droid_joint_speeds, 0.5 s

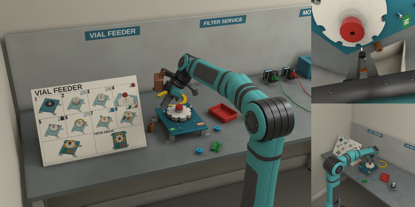R joints 33 -2 105 29 70 -80, 628 -243 103, 36 30 -88, -63 77 0, 15. Camera -206 934 1012, 51 -68 -53, -79 -61 2

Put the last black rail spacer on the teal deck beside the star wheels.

[0.00, 0.01, 0.03, 0.01, -0.03, -0.01, 1.00]
